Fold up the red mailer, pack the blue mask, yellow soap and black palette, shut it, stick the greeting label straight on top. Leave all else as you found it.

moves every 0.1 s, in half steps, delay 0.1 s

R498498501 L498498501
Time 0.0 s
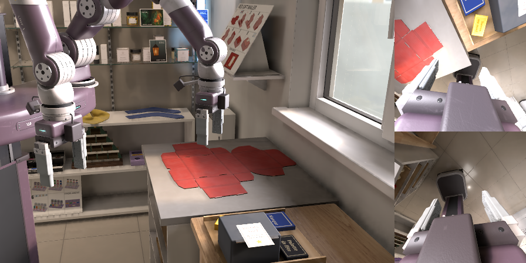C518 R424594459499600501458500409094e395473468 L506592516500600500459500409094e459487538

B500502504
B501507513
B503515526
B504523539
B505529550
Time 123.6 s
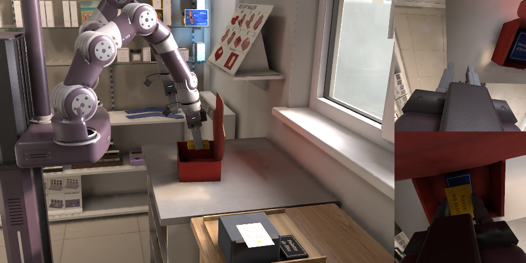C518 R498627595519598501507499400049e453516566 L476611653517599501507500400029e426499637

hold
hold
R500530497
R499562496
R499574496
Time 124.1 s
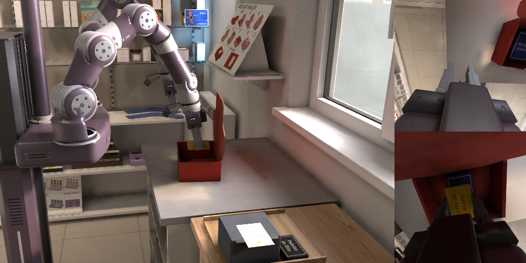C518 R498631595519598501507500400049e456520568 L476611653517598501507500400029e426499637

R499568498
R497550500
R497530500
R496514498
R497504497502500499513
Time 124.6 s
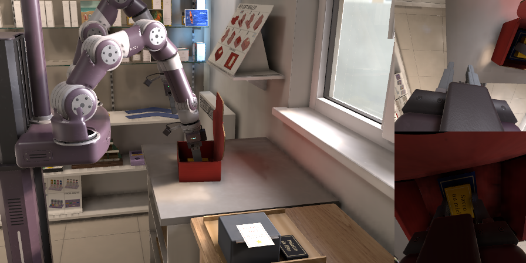C518 R498645595519598501507500400049e460528571 L476611653517599501507500400029e426499637

hold
hold
hold
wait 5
L499496496
hold
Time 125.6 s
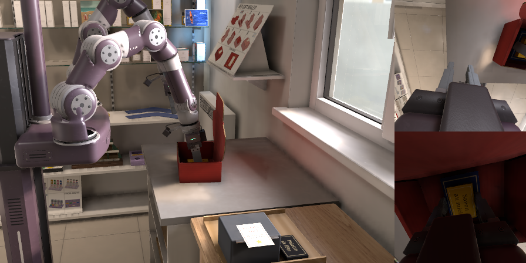C518 R498645595519598502507500400062e459528571 L476611653517598501507500400029e426499637

hold
hold
R497486497
R497462497
R499430498
R497410490
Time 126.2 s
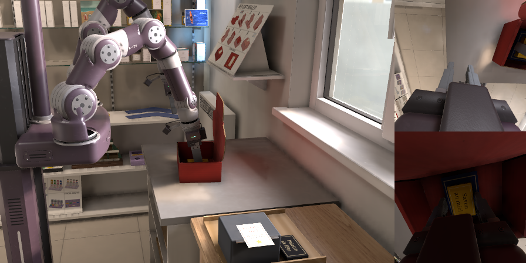C518 R498639594519598502507500400062e457522569 L476611653517599501507500400029e426499637

R494414464
R493434437499500498500
R494464413
R493488398499500498500
R492498394499500498500
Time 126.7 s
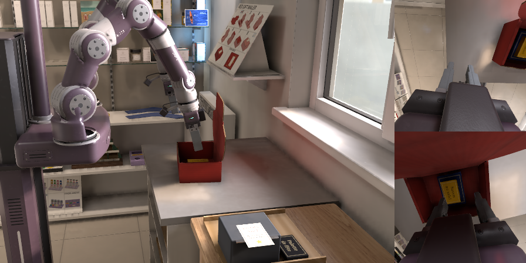C518 R497623580521598502507501400062e450509555 L476611653517599501507500400029e426499637

R490500392499500496500
R490500392
R490500392497502497500
R492500391497502497500
R495500391497502497497e516484446 Le500502500
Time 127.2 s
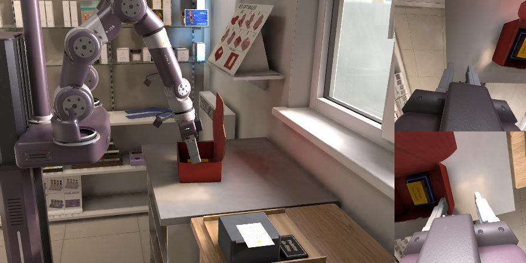C518 R495623552524597503507501400062e450505540 L476611653517599501507500400029e426499637

R513498395497512497500
R531496398496524495495 L497500500
R550494403495536494500
R563492409495544494494
R569492414492548493500
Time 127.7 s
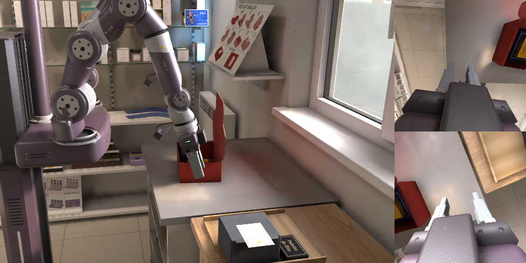C518 R502624526528596496487499401048e454507529 L476611653517599501507500400029e426499637

R572492417492548493495
R573494418494548492500
R571494420494548492494
R570494418494548492500
R569496419494548492495
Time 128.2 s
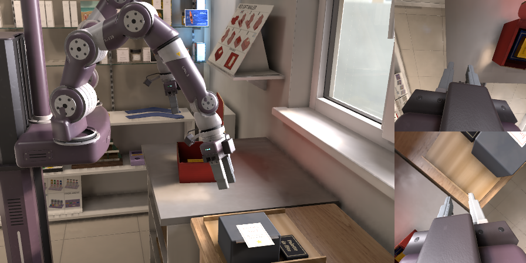C518 R520623507527594481450497414037e460515524 L476611653517598501507500400029e426499637

R569496419494548492500
R570496421494548492495
R571496420492548491500
R570498421492548491493
R569500419494548492500
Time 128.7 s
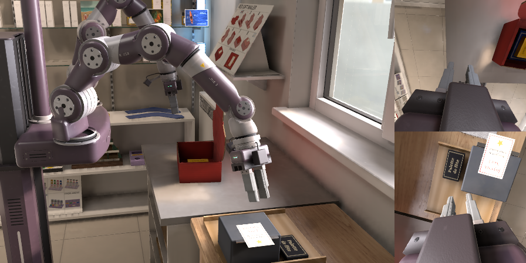C518 R541623483519591465415498448020e475533516 L476611653517598501507500400029e426499637

R565506425494546492500
R546532445495534494500
R525554467496520495500
R512540486495508497500
R503514497
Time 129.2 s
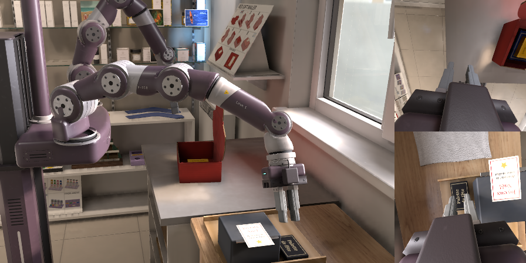C518 R553631469510590457403499476020e485555511 L476611652517598501507500400029e425499637

hold
hold
hold
hold
hold
L498500504
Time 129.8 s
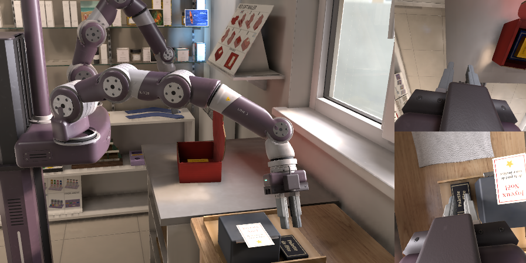C518 R554632469511589456403500476020e485556511 L476611652517599501507500400029e425499637

hold
hold
hold
R499534498
R500566497
